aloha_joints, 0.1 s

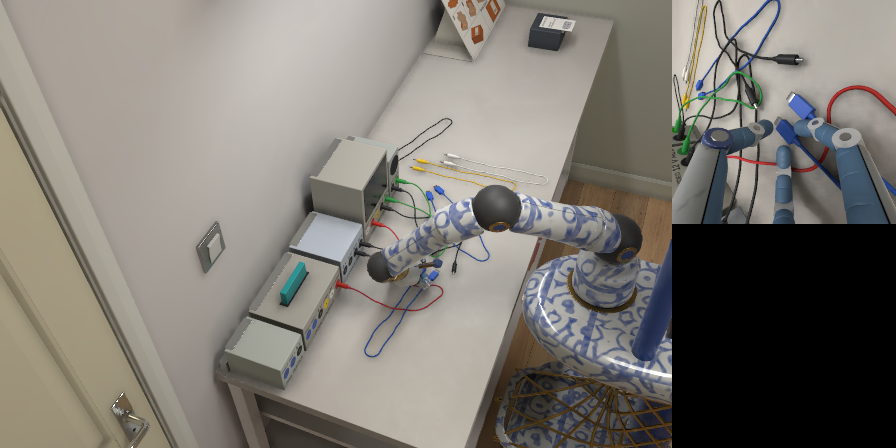R joints -38 54 -18 88 -23 66 -43, 505 58 840, -10 -68 -73, 11 72 -69, 28, tips 0 -22 147, 19 11 146, -19 11 146. Torso joints 512. Base. Camera 68 1230 2287, 35 -61 -71, -90 -43 -8
[-0.669, 0.940, -0.321, 1.542, -0.395, 1.157, -0.755, 0.20, 0.000, -0.022, 0.147, 0.019, 0.011, 0.146, -0.019, 0.011, 0.146, 0.512, 0.000, 0.000, 0.000]

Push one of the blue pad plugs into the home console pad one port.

[-0.669, 0.942, -0.322, 1.544, -0.397, 1.154, -0.754, 0.16, 0.000, -0.016, 0.147, 0.015, 0.009, 0.147, -0.015, 0.009, 0.147, 0.512, 0.000, 0.000, 0.000]
